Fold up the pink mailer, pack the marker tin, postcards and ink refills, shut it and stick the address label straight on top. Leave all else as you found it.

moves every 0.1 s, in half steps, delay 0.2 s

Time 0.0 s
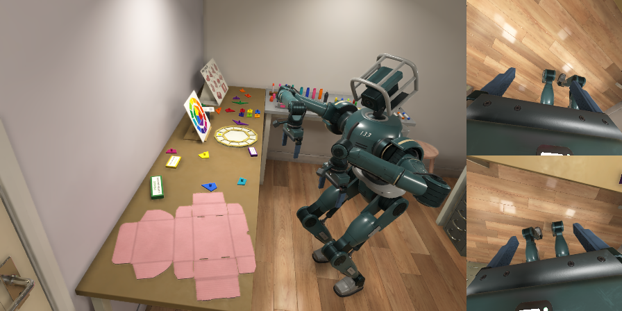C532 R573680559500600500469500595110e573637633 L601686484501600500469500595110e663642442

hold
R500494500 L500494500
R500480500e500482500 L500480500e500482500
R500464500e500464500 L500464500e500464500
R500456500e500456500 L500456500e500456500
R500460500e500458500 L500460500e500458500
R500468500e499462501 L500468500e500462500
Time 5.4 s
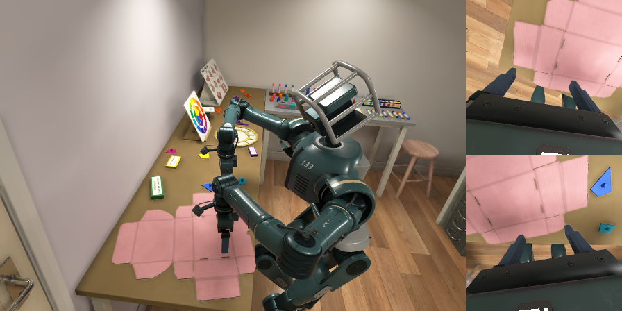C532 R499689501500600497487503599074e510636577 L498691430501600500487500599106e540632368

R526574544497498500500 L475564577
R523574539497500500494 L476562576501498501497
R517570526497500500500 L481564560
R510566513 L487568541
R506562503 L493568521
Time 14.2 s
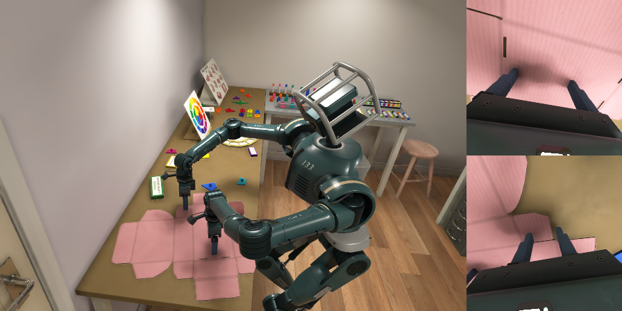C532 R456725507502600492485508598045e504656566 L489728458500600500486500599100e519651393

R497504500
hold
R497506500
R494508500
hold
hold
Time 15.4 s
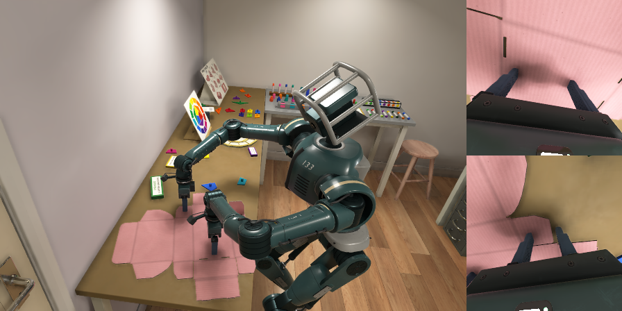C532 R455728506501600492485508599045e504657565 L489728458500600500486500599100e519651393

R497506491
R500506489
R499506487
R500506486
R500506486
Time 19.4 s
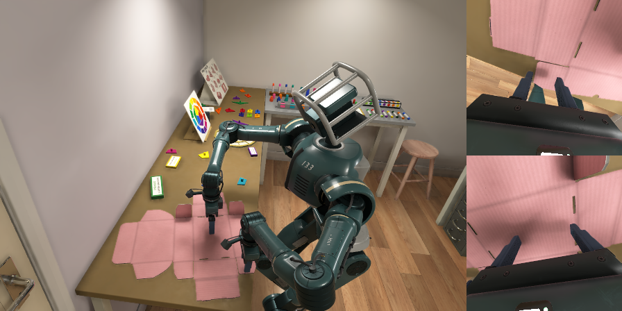C532 R486724478500600499486501599099e500653551 L521723429498600508486492599045e551647358

R501500499500500500500
hold
hold
hold
R500498500
R503496500
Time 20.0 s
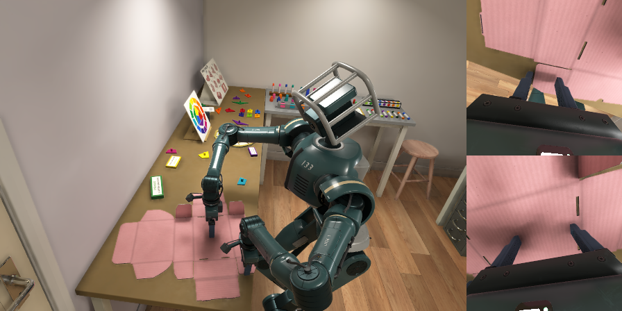C532 R486728478500600500486500599099e500656550 L520726429499600508486492599045e550649358

hold
R500500500
hold
hold
R500504500
R500508500
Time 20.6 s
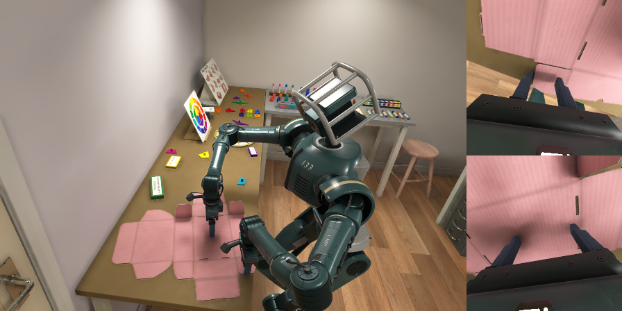C532 R486727478500600499486501599099e500656551 L520726429499600508485492599045e550649358

R500512500
R500514500
R500516500
R500522500
R500526500
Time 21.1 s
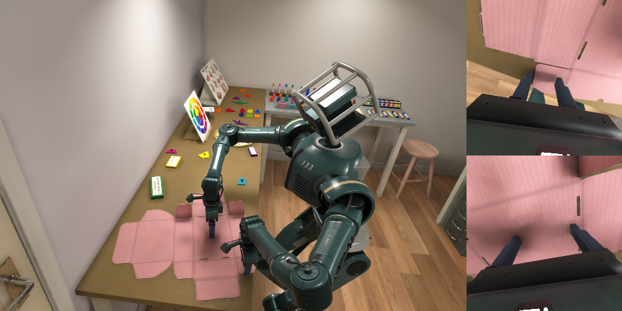C532 R486728478500600500486500599099e500656550 L521726429499600508485492599045e550649358

R500530500
hold
hold
R500532500 L499508499
L497514497
L499516496499500501500
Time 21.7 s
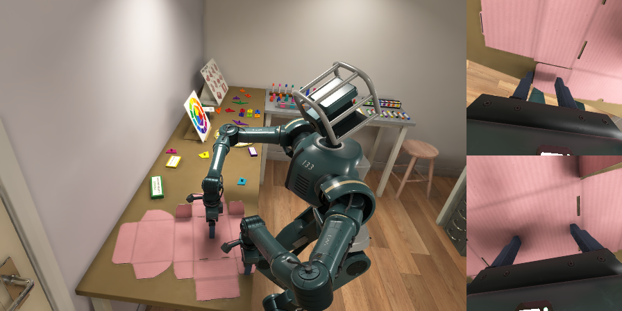C532 R486729478500600500486500599099e500656550 L521726429499600508486492599045e550649358

L499514499
L499508504
L497508506
L496508510e489498508
L497506514
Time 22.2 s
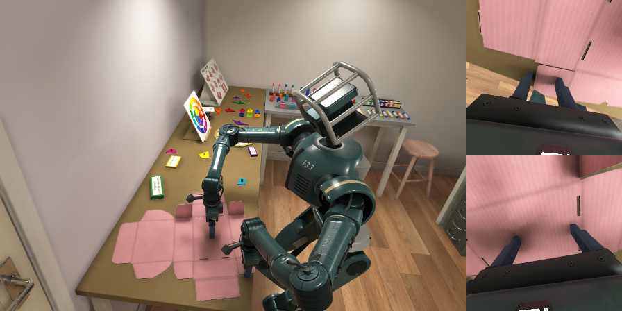C532 R486729478500600500486500599099e500656550 L521728429498600507486493599046e549651359

L497506517
L495506515
L496500513
L497494511
L496484513
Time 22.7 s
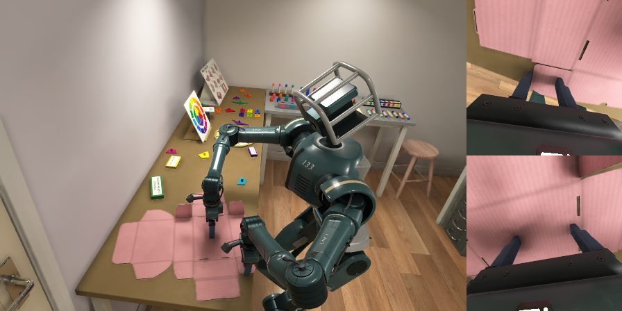C532 R486729478500600500486500599099e500656550 L521728430499600505486495599046e546650360

L495476515506500500500
L495468521508500500500
L494462525510500502500
L492458535517500503500
R501532499499500499500 L491456548523502503500
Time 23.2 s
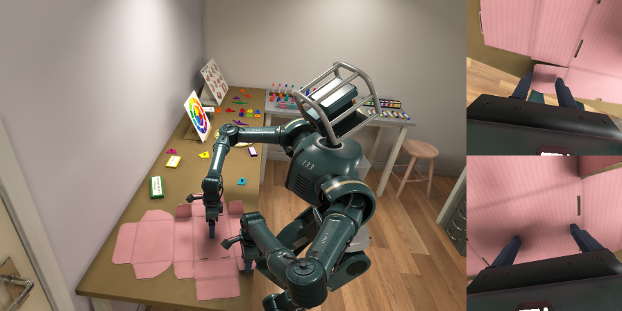C532 R486728478500600500485500599099e500656550 L521724431499600507485493599047e547648360

L488464565527502505500
L485478576532500505500
L483502583535500505500e481512512
L485526579534500503500e477528517
R501534501 L486552569531500503500e481546515
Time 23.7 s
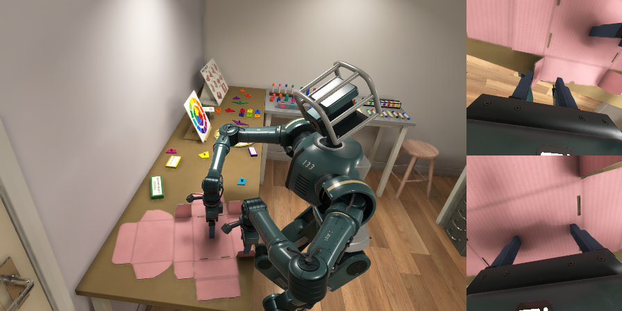C532 R486729478499600500485500599099e500656550 L519710443496597523485477596045e546645361

R501534501 L488570551525500503500
L489554538523500506500
R501532501 L493548521517500503500
L496532507
L497512503503500500500
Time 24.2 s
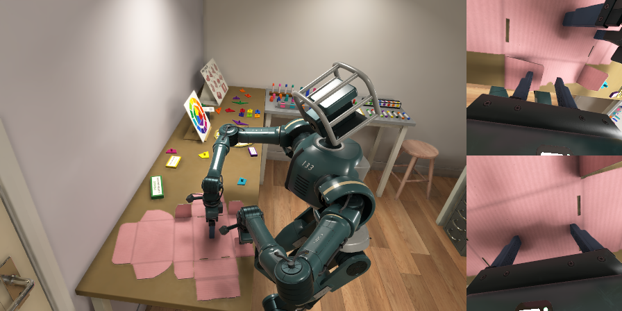C532 R486729478500600500485500599099e500657550 L516720460493589546487454588045e541654365

hold
hold
L503478480487498501500
L511450456472496502496
L517458439459496504500
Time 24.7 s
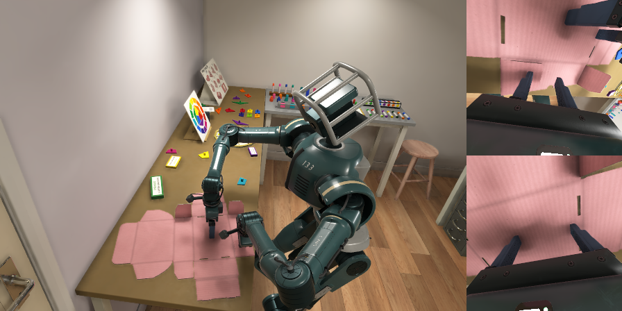C532 R486729478500600500485500599099e500657550 L516723460492588547487452587044e542657364

L521486432452496505496
L522510440449498505496
L519522454450498503500e451478544
L509516475467498504496
L502506490
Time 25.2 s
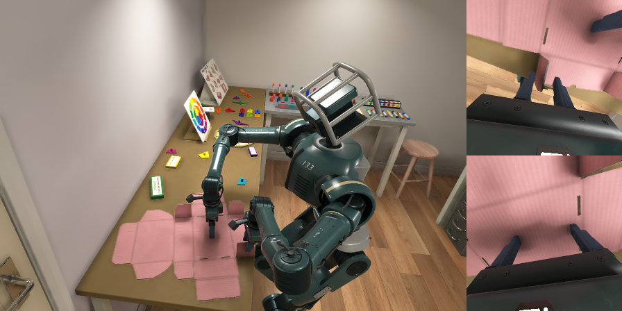C532 R486729478500600500485500599099e500657550 L522717445487599508486491599037e539647366

L499502496499500499496
hold
L496500501500500500496
hold
L497502500500500500496
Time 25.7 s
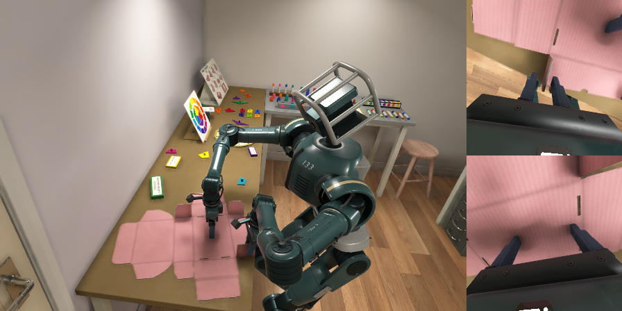C532 R486729478500600500485500599099e500656550 L523719442486599498485500599025e534645370

hold
L499502499500500500496
hold
L497502500500500497496
hold
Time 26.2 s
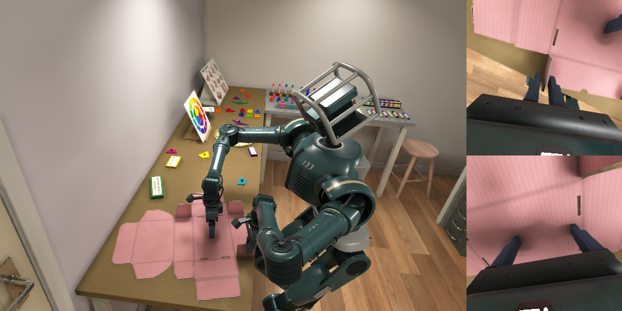C532 R486729478500600500485500599099e500656550 L523718442485599498485500599017e534645371

L497502500500500500497
hold
L497502500500500500497
hold
L497502497500500500497
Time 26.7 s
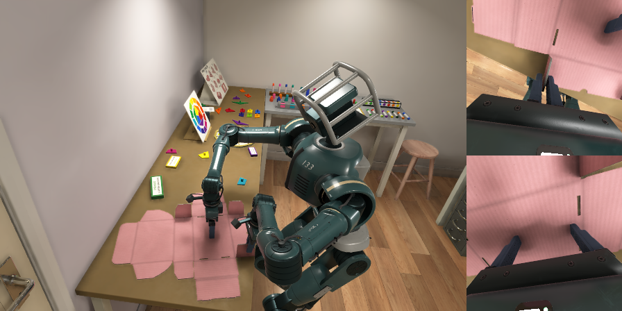C532 R486729478500600500485500599099e500656550 L523718442486599498485500599005e534645371

L497502497
hold
L496502496499500496500
L485494493500500483500
L473486490501498469506
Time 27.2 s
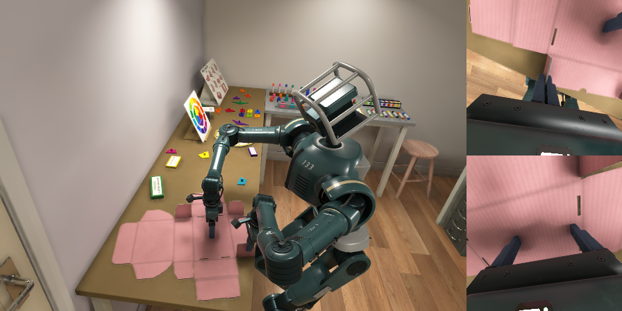C532 R486729478500600500485500599099e500656550 L523718443486599499486499599002e534645370

L462484489502498465500
L458486491503498466500
L455492494505498468500
R506534503 L452498494505498468500
L451508492503498466500
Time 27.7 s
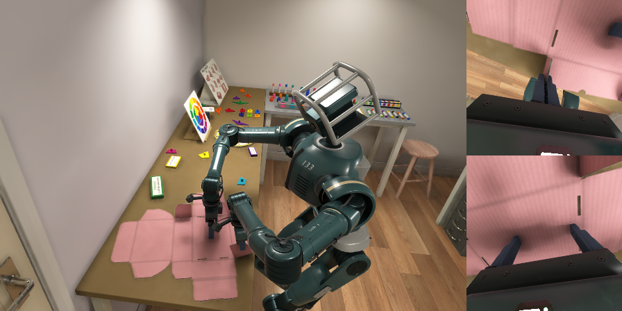C532 R486728478499600500487500599099e500656550 L516715441517599503486500599003e534644371

L452516494503498466500
R506536503 L455524494503498466500
L459532492505496465500
L463538494505498465500
L470544495503500469500
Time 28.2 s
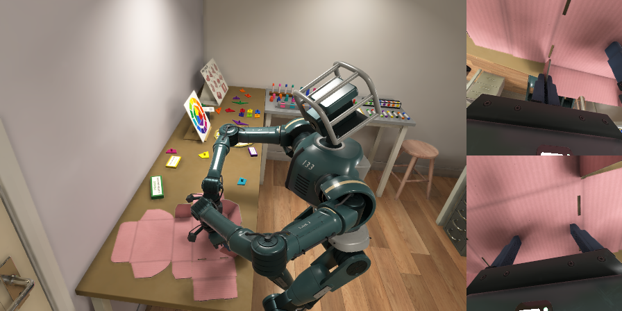C532 R486729478499600500487500599099e500656549 L506715440550586507486500599003e527649379

L483548497502500479500
L496548499
L506538500
R504534504
hold
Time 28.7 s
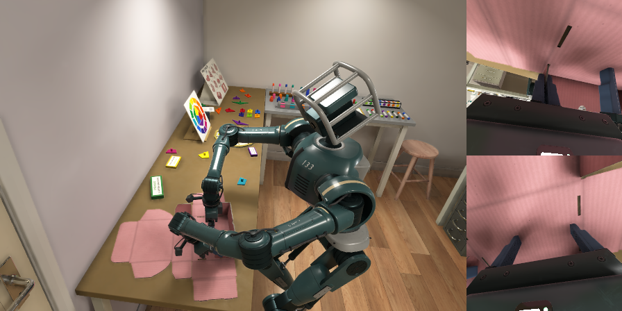C532 R486729478499600500487500599099e500656549 L499722439566575509485500599003e521658391

hold
L497502500
hold
hold
hold
